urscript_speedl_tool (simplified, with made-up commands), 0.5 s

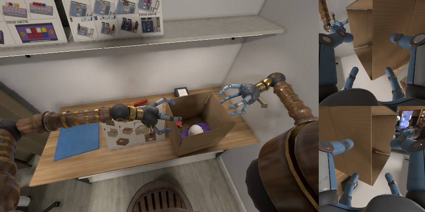R 415 587 484, -85 47 -23, -51 -63 59, 129, tips 0 -74 179, 74 0 179, 0 74 179, -74 0 179. L 61 588 389, 85 47 23, -14 63 -77, 130, tips 0 74 179, 75 0 179, 0 -75 179, -75 0 179. Base. Camera 906, 0 78 62, 100 0 0

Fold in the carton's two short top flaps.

right: speedl(in_tool([0.025, 0.020, 0.050, 0.09, -0.11, 0.01]), a=5)
right: rq_move(86)
right: set_thumb([0.000, 0.000, 0.000])
right: set_index([0.000, 0.000, 0.000])
right: set_middle([0.000, 0.000, 0.000])
right: set_ring([0.000, 0.000, 0.000])
left: speedl(in_tool([0.022, -0.021, 0.047, -0.11, -0.09, 0.00]), a=5)
left: rq_move(85)
left: set_thumb([0.000, 0.000, 0.000])
left: set_index([0.000, 0.000, 0.000])
left: set_middle([0.000, 0.000, 0.000])
left: set_ring([0.000, 0.000, 0.000])
set_base([0.000, 0.000, 0.000])
